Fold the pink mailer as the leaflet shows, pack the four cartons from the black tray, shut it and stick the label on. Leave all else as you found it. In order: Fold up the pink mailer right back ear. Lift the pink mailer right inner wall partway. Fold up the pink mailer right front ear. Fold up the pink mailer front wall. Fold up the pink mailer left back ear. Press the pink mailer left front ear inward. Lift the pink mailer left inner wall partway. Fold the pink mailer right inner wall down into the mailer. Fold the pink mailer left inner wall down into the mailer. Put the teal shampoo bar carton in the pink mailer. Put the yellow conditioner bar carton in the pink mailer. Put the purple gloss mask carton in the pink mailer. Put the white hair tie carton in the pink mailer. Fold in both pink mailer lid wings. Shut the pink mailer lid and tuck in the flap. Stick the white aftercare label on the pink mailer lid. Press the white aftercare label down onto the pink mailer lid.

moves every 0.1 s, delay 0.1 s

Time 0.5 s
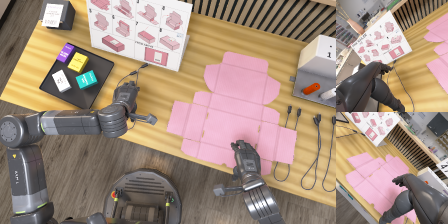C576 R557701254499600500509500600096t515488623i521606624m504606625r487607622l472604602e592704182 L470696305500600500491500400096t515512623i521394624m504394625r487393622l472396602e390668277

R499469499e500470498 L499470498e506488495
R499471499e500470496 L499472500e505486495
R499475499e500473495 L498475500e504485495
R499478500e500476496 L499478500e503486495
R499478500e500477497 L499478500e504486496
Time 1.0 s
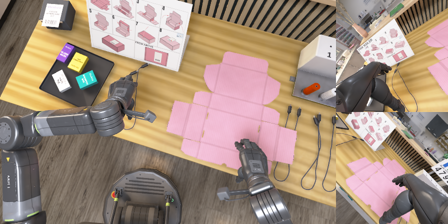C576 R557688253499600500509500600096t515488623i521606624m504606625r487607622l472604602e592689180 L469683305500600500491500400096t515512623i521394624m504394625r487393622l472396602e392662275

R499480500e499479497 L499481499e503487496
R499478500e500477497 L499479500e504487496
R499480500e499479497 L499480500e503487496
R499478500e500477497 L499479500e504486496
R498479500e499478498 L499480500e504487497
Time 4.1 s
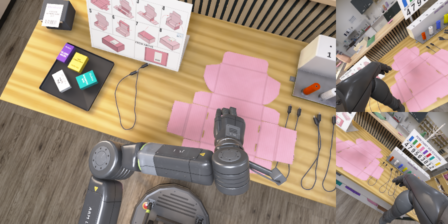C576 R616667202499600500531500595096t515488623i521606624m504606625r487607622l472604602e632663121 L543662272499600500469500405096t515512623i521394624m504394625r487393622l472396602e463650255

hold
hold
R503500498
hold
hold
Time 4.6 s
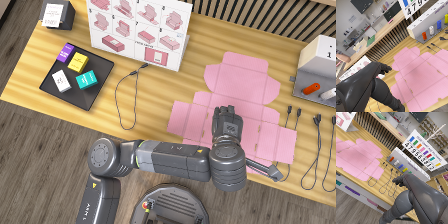C576 R616667203500600500531500595096t515488623i521606624m504606625r487607622l472604602e632665122 L542663273500600500469500405096t515512623i521394624m504394625r487393622l472396602e463650256

hold
hold
hold
hold
Rt505503501i500503499
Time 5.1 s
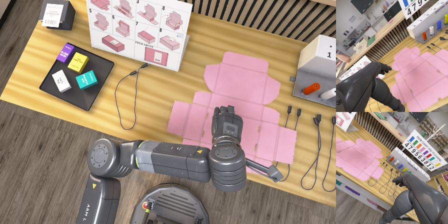C576 R616667203500600500531500595096t515488623i521606624m504606625r487607622l472604602e632664122 L542663273500600500469500405096t515512623i521394624m504394625r487393622l472396602e463650255

Rt534524502i501513494m500508499r500503499
Rt557554489i503522488m500522494r499512496l498504497
Rt552580469i505531477m500535486r497525488l494507495
Rt515588454i504525479m500532484r496527484l491513489
Rt485566462m501521486r497519486l490516486
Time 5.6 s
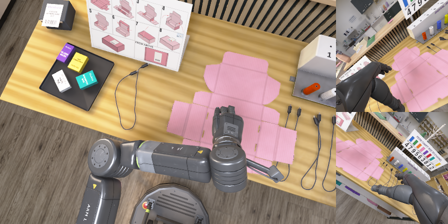C576 R616667203500600500531500595066t579553605i525632609m504636616r486626614l469607601e632664122 L542663273500600500469500405096t515512623i521394624m504394625r487393622l472396602e463650255

Ri501506493m501512489r498510492l494511489
Rt490508496i501501499m500505495
Rt494498505i502497502m500479514r500492507l499501499
Rt492489513i503487511m500420518r502451519l502478512
Rt484484516i503482513m501393479r506408497l510436508
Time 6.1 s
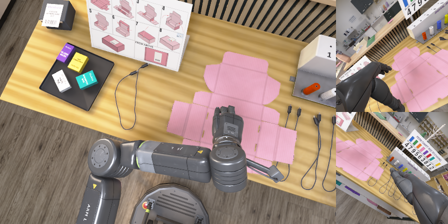C576 R616667203500600500531500595023t558599580i527635606m504638615r483634608l461618591e632664122 L542663273500600500469500405096t515512623i521394624m504394625r487393622l472396602e463650255

Rt477484512i502480512m501419442r507412450l516421475
Rt481490505i500485507m501468445r504449441l512447453
Rt490493502i500493502l508483458
Rt497497501i500495501m500501493r500500490
Rt499499500i501502498r500501495l501500494
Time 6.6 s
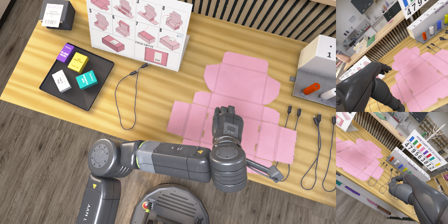C576 R616667203500600500531500595000t533580595i528607624m506540566r490536563l478537558e632664122 L542663273500600500469500405096t515512623i521394624m504394625r487393622l472396602e463650255

R498499500t500500498i501504497r500502496l500500497
R497500501500500502500t500499499i501506497r500500498
R494501503500499505500r500500499
R490502506501498509500t500499500i500504497
R486503509501498513500i500504497r500501499
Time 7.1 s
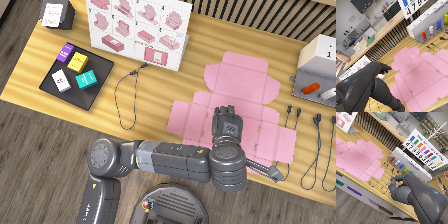C576 R614667204495600500530501595000t533578594i529606624m505540564r490537559l478537554e632665122 L542663273500600500469500405096t515512623i521394624m504394625r487393622l472396602e463650255

R481504511502498518500i500504497
R478503513502498522500i501504497
R474501515502498527500i501504497e499509503
R472497517502499531500i501504497e499508503
R472493518502500535500i500504497e498510504
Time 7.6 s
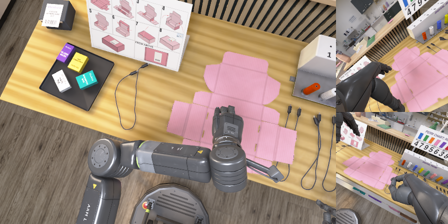C576 R604669210461592502525508596000t533578594i528606624m505540564r490538559l478537554e632667123 L542663273500600500469500405096t515512623i521394624m504394625r487393622l472396602e463650255

R472488520502502540500i500504497e497514506
R476483523501504544500i500504497e497514506
R481477526499506548500i501504497e498513507
R490472529498508551500i501504497e497513508
R501470532496510554500i501504497e497514509
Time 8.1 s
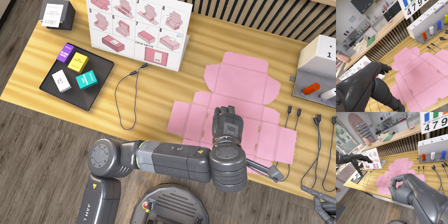C576 R592661220415552507520521596000t533578594i528606624m505540564r490538559l478537554e631672126 L542663273500600500469500405096t515512623i521394624m504394625r487393622l472396602e463650255

R515470536494512556500i500504497e496515509
R530475540491514559500i500504497e496515509
R545481543488517561500i500504497e496514509
R559495545486519562500i501504497e496514509
R571511547483520564500i501504497e495514510
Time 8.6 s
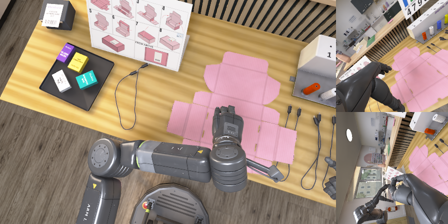C576 R604644241416455530506548588000t533578594i528606624m505540564r490538559l478537554e630678131 L542663273500600500469500405096t515512623i521394624m504394625r487393622l472396602e463650255

R579531546481521564500i501504497e495513512
R578549545479521566500i500504497e494515514
R566564544477520569500i500504497e492518518
R544574543476517571500i500504497e491519524
R520581540476515569500i501504497e490517527
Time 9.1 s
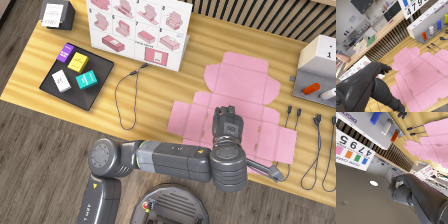C576 R644664265509426566467561572000t533578594i528606624m505540564r490538559l478537554e627686138 L542663273500600500469500405096t515512623i521394624m504394625r487393622l472396602e463650255

R502587535476514567500i501504497
R492587527476515566500i501504497
R494577517477517564500i500504497
R499561508480519561500i500504497
R501546502482521558500i500504497
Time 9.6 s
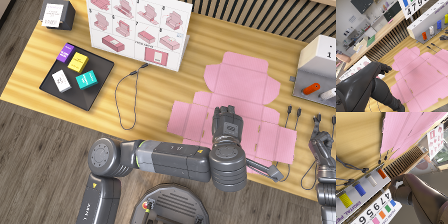C576 R649707279572505569433527569000t533578594i528606624m505540564r490538559l478537554e623692151 L542663273500600500469500405096t515512623i521394624m504394625r487393622l472396602e463650255

R494536498484520555500i501503497e499492523
R486528496484519550500e500490521
R479522494484517547500i500498500e500489519
R475514494485515542500i500502499e499490518
R475506494487513538500e500490515
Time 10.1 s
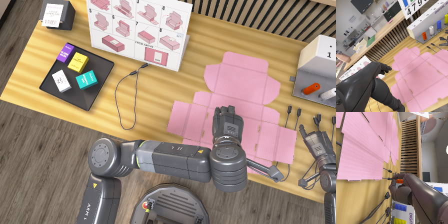C576 R643727277551578536450493586000t533578594i529608622m505540564r490538559l478537554e622689162 L542663273500600500469500405096t515512623i521394624m504394625r487393622l472396602e463650255

R479498496490512532500e500491512
R484492497493510528500e501492510
R489488498495509523500e501492507
R492487499497507519500e501493505
R495487499498506516500e501493504
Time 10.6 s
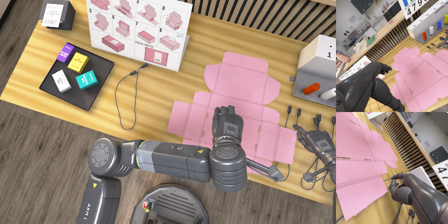C576 R634726275512598519471486595000t533578594i529610621m505540564r490538559l478537554e623684167 L542663273500600500469500405096t515512623i521394624m504394625r487393622l472396602e463650255

R496489499499504512500e501495503
R497490500499503508500e501496503
R497493500500502505500
hold
hold
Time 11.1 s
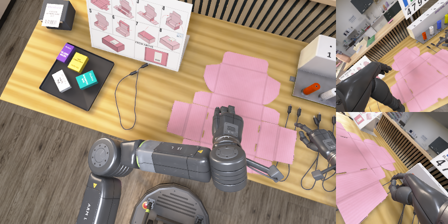C576 R632722275497598517479483596000t533578594i529610621m505540564r490538559l478537554e623682169 L542663273500600500469500405096t515512623i521394624m504394625r487393622l472396602e463650255

R499499499500500500500
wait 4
R497497499
hold
hold
hold
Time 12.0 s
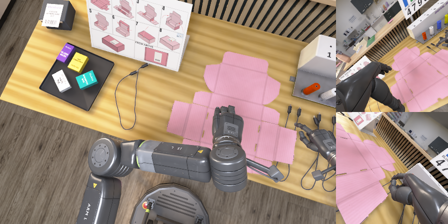C576 R632722275496598517480483596000t533578594i529610621m505540564r490538559l478537554e623682168 L542663273500600500469500405096t515512623i521394624m504394625r487393622l472396602e463650255

R495513502 L490515509500501500500e484502502
R491526506 L481531519500502500500e469508504
R485533509 L474543526499503500500e464519503
R483527511 L474544527499504500500
R488515507 L475542526499504500500
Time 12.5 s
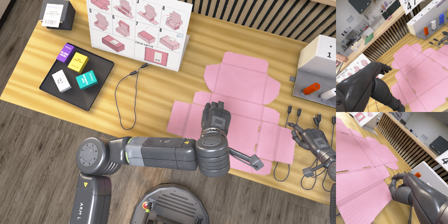C576 R628731277496599517480483596000t533578594i529610621m505540564r490538559l478537554e621685170 L536675280500600499466499406096t515512623i521394624m504394625r487393622l472396602e454653257

R494506502 L476543524499503500500
L477543523499503500500
L478543523500504500500
L478544524500504500500
L478543524499504500500
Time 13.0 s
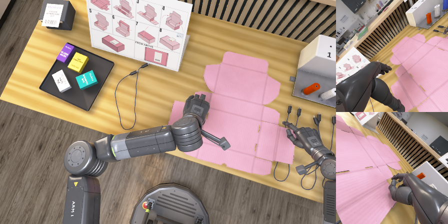C576 R626734279496598517480483596000t533578594i529610621m505540564r490538559l478537554e619687172 L526694292499600498461498408096t515512623i521394624m504394625r487393622l472396602e441666255

L479544523499504501500
L481543521499505501500
L483543519499505500500
L484541517499505500500
L488540513500505500500
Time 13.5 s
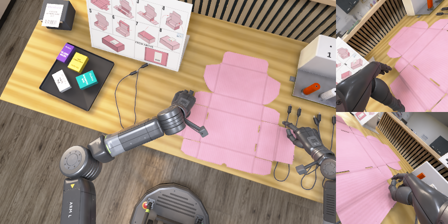C576 R626734279496598517480483596000t533578594i529610621m505540564r490538559l478537554e619687172 L516717304498600496453495412096t515512623i521394624m504394625r487393622l472396602e434675252

L492536510500504500500
L496524505
hold
hold
hold
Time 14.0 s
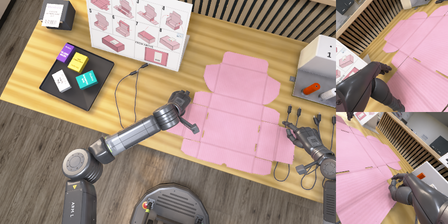C576 R626734279496598517480483596000t533578594i529610621m505540564r490538559l478537554e619687172 L514730307497600495449495414096t515512623i521394624m504394625r487393622l472396602e433680249

hold
hold
L498498499
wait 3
R497505501 L497505502
R496512502 L496512504
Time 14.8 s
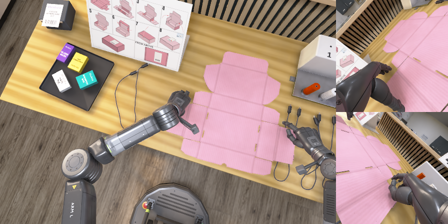C576 R626734279496598517480483596000t533578594i529610621m505540564r490538559l478537554e619687172 L513729307497600495449495414096t515512623i521394624m504394625r487393622l472396602e433680249

R496516502 L496516503
R497514500 L498514499
R495507497 L497507495
R492503494 L495502493
R488502493 L490499493
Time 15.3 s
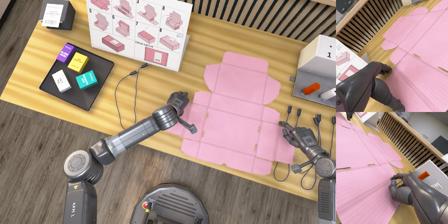C576 R625740280496598518480482596000t533578594i528611621m505540564r490538559l478537554e617690173 L512735308497600495449495414096t515512623i521394624m504394625r487393622l472396602e433683248

R485501493i501497501 L487499494
R481501493 L483499494
R478501492i502495502 L480499493
R479501492 L480499493
R483501493i502495502 L484499494
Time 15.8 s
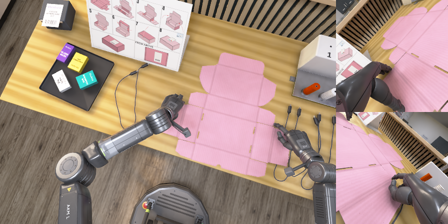C576 R618740277496598518480482596000t533578594i528612620m505540564r490538559l478537554e618691169 L506735305497600496449495414096t515512623i521394624m504394625r487393622l472396602e426683246

R489501495i502495502 L490499497
Ri502495502
Ri502495502
hold
hold
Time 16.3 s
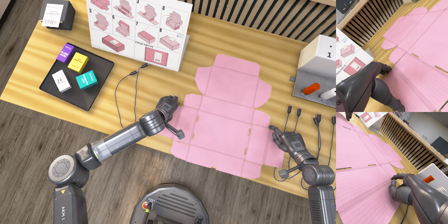C576 R614740276496598518480481596000t533578594i529611621m505540564r490538559l478537554e619692167 L502735304497600495449495414096t515512623i521394624m504394625r487393622l472396602e422683245

R493502492i501496501 L494499494e493496499
R487502485 L488499487500501500500
R480501476i501495501 L481499480
R476501471i501494502 L477500475500501500500
R472501467i501494502 L474499472500502500500
R471502465 L473499471
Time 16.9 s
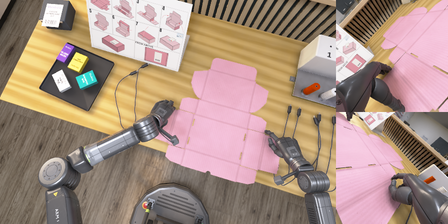C576 R608740269496598518480481596000t533578594i529610621m505540564r490538559l478537554e621692160 L496735297497600496448495414096t515512623i521394624m504394625r487393622l472396602e414682242

R472502465 L473499472499502500500
R474502467e506497476 L475500474499502500500
R478501472i501494502 L479500479
R482501477 L484500483500501500500
R489502486 L491500490
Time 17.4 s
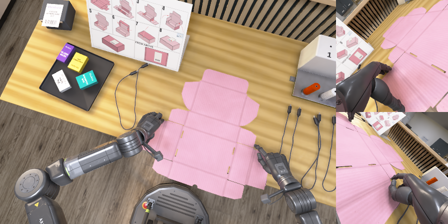C576 R596740255496598518480481596000t533578594i529610621m505540564r490538559l478537554e623692147 L484735285497600496446495416096t515512623i521394624m504393625r487393622l472396602e400679234

hold
Ri500495501 Lm500501500
R499502498
Lm500502500
Ri500495502
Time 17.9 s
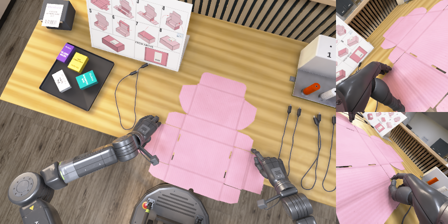C576 R593740251496598518480481596000t533578594i529609621m505540564r490538559l478537554e624692145 L481735283497600496445495416096t515512623i521394624m504393625r487393622l472396602e397679232

Lm500501501
Ri500494502 L500500500
Ri500495502 L501500500
hold
Ri500496502
Lm501501500
hold
R501500500 L500498500
R503496502i500497501 L500493500
R506492505496498498500 L506485500500503500500
R509487507491493496500i500498500 L518476499500508499500m500499500
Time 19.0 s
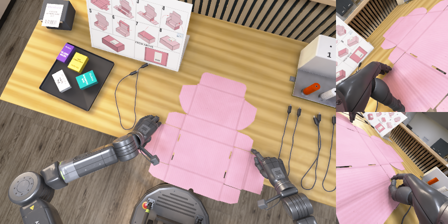C576 R593739252496598518480482596000t533578594i529608622m505540564r490538559l478537554e624691145 L482735283497600496446495416096t515512623i521394624m504394626r487393622l472396602e397678233

R510485508487489495500i500502499 L532475497501513499500
R509485509485487494500i500503499 L544481495501516499500e524500519
R507488510485487494500i500503499 L550490495501517498500e531503521
R505489510486487494500 L553495494501517498500
R504492510487488495500 L553500494502517498500
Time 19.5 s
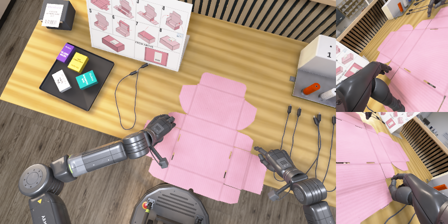C576 R598734255503600498464503593000t533578594i529609622m505540564r490538559l478537554e625686158 L497726281498600497430497429096t515512623i521394624m504394626r487393622l472396602e406678240

R503493510488489495500 L554504493502517498500
R501496508491492496500 L549510494502517498500
R500497504 L541517495502516498500
L529519496501512498500
R500498499500500500500 L514518497501507499500
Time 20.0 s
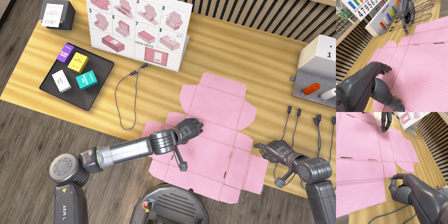C576 R600732258510598482451521584000t533578594i529609622m505540564r490538559l478537554e621684172 L520729279500600500414500449096t515512623i521394624m504393626r487393622l472396602e424683246

L503516498
L498515499
L499511500
L498509499
hold
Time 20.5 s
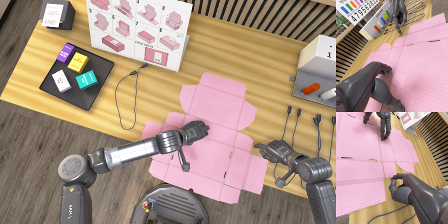C576 R599731258511598482450521584000t533578594i529609622m505540564r490538559l478537554e621683172 L526736278502600502410503457096t515513623i521394624m505394625r487393622l472396602e428686245

Lm499499500
hold
Lm499498501
Lt501498501
Lm499497501
R500500501
Lt501498501
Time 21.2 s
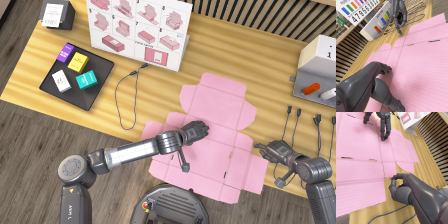C576 R599731258511598482450521584000t533578594i529609622m505540564r490538559l478537554e621683172 L526736278503600502410504457096t515513623i521394624m504395625r487393622l472396602e428686245

hold
Lm499496500
R500499500 Lt501497501
R500500500
R500505500
R499510500
R495509501
R493504502501500501500 Lm499496500
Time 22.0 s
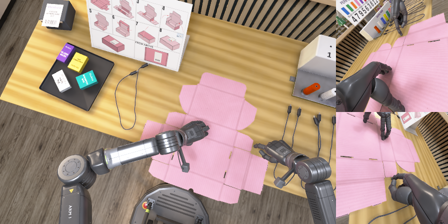C576 R600733258511598482450521584000t533578594i529609622m505540564r490538559l478537554e621684172 L526736278503600502410503457096t515513623i521394624m504394625r487393622l472396602e428686245

R494505501507500504500i500501500
R497509498513500508500
R499513497517499510500
R500514497518499511500 Lm500496501
R499514498518499511500i503505498 Lt502497501m500497501
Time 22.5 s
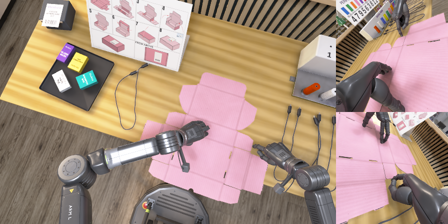C576 R598736259502600497450504586000t533578594i527605623m505540564r490538559l478537554e622688164 L526736278503600502410503457096t515513623i521394624m504393625r487393622l472396602e428686245

R498514499517499511500
R497514500517499511500i503506498 L498508500t502497501
R496514501518499511500i504507497 Lm500498500
R495512502518499511500i504508497
R493508503517499511500i505509497
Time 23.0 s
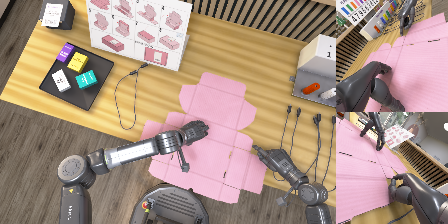C576 R598741259486596524451472583000t533578594i527605623m505540564r490538559l478537554e621695151 L526736278503600502410503457096t515513623i521394624m504393626r487393622l472396602e428686245

R491503505515499509500i505510496 Lt502496501
R489499506512499507500i506511496
R484490506507499504500
R479481507i507511495 Lm501499501
R478475508498500499500i503507496e513484505 Lt503495502
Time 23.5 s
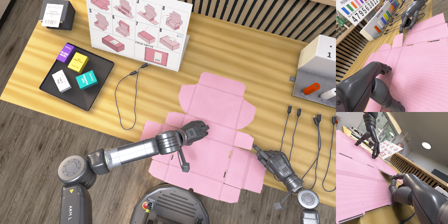C576 R595742261472583548458445572000t533578594i530612621m505540564r490538559l478537554e613705147 L526736278503600502410503457096t515513622i521394624m503392625r487393622l472396602e427686245

R476477508495500497500 Lt502494502m501500501
R474481508493500495500i501503498 Lm501501500
R472487509491499494500i500502499 Lt502494501
R470492510490500494500i499501500 Lm501502500
R470497510488500494500i499499500 Lt502493502
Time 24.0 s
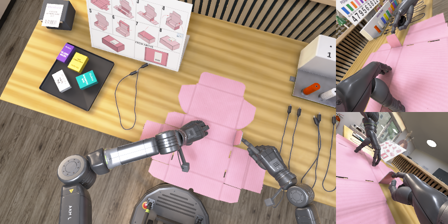C576 R585733264475587542455451575000t533578594i533617618m505540564r490538559l478537554e619697152 L526736278502600502410503457096t515513623i521394624m504392625r487393622l472396602e428686245

R472503509488500493500i498499501 Lt502492502
R475507508487500492500i498498501 Lt502493502m501503502
R480513507487501492500i498497501 Lt502494501
R485516506488501493500i498496502 Lt501495501m501504502
R492513503492500495500i498493503
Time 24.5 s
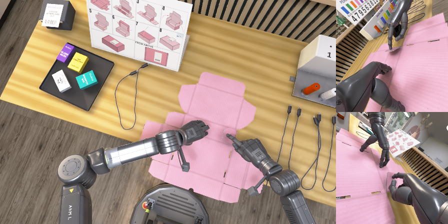C576 R571735268487597522451475583000t533578594i530615619m505540564r490538559l478537554e616695166 L526736278502600502410503457096t516513622i521394624m504392625r487393622l472396602e428686245

R498503501 Lm501505501
R507486498500498499500i499495502
R516472496500497500500i499495502
R526466494500496500500i500497501 Lm501506502
R532472492500496500500i501500500
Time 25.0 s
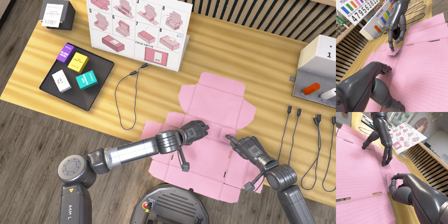C576 R571735268491598515449482584000t533578594i528609622m505540564r490538559l478537554e616693169 L526736279502600502410503457096t516512623i521394624m504392625r487393622l472396602e428686245

R538481490500495500500i501502499 Lm501507502
R538488490500495500500
R527494493 Lt500496500
R511498497i500501500 Lm501507501
hold
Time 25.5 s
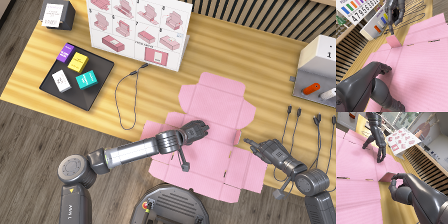C576 R587724264490598515443482580000t533578594i529609621m505540564r490538559l478537554e623687163 L526736279502600502410503457096t516512623i521394624m504392625r487393622l472396602e428686245

Lt500495501m501507501
hold
hold
Lm501508502
hold
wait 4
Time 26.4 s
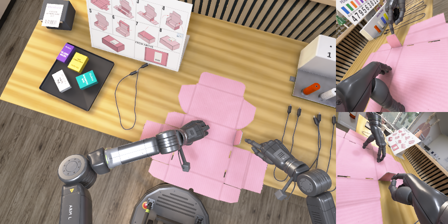C576 R588724264490598514442482580000t533578594i529610621m505540564r490538559l478537554e623687163 L526736279502600502410503457096t515512622i521394624m504393625r487393622l472396602e428686245

Lt499495501m501508502
hold
R501501486502501502500e507497482
R502504465507503504500e515494454
R503507447511504506500 Lm501509502
R501509441513505507500
R500509446513504507500
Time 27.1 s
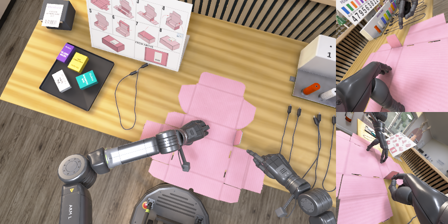C576 R589726250486596525447472580000t533578594i529610621m505540564r490538559l478537554e627685149 L526736279503600502410503457096t515512622i521394624m504393625r487393622l472396602e428686245

R498511453513504507500
R498511460512504506500
R498512467510504506500 Lm502508502
R498512473509503505500e486513463
R497512476509503505500e476528461 Lm502506501
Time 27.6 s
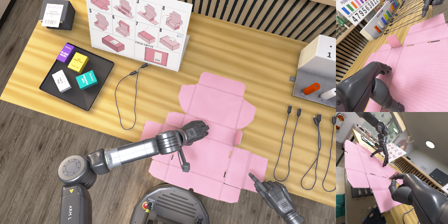C576 R588731230479587545456451575000t533578594i529610621m505540564r490538559l478537554e629677122 L526736278503600502410503457096t515511622i521394624m504396626r487393622l472396602e428686245

R498513477509503505500e466537458 Lt501496501m502505501
R498517474511504506500 Lm501504501
R498522471514505507500 Lm501503501
R497527472516507508500 Lm500502501
R495528477517507509500 Lm500501501
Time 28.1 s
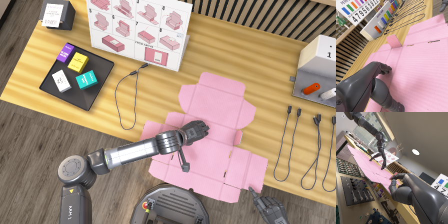C576 R587737219475576559466435568000t533578594i529610621m505540564r490538559l478537554e608697101 L526736278503600502410504457096t515511622i521394624m505397626r487393622l472396602e428686245

R494529485517506509500 Lm500501501
R494530492517506509500e437536509 Lm501500501
R495533501515505507500e454530521 Lt502497501
R496537507511504505500e470525528 Lm500499500
R500528516506502503500e486519530
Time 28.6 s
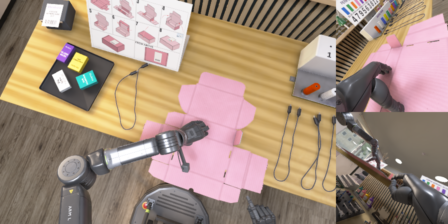C576 R584752213473551582483414548000t533578594i529610621m505540564r490538559l478537554e574717100 L526736278503600502410503457096t515510623i521394624m505396626r487393622l472396602e428686245

R503513524502501502500e500512526 Lt502497501m500499500
R506497528e508506519 Lm500498500
R505488526e510503512
R503476518e509498502 Lt503497501m500497501
R500466511e509494492
